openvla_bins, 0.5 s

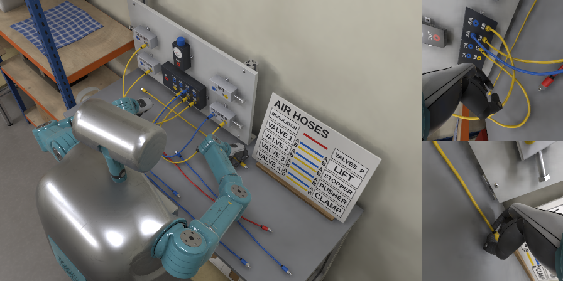R 117 98 1658, 29 74 60, 69 -60 40, 5, tips 17 33 106, 18 62 108, 6 44 74. L -288 -111 1702, -29 28 92, -70 59 -40, 5, tips 18 -32 107, 18 -62 108, 6 -44 74. Base. Camera 1337, 0 -64 -77

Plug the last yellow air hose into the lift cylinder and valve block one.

128 128 128 128 128 128 0 128 132 128 129 124 128 128 128 128 128 128 128 128 128 128 14 128 128 128 128 128 128 128 128 128 128 128 128
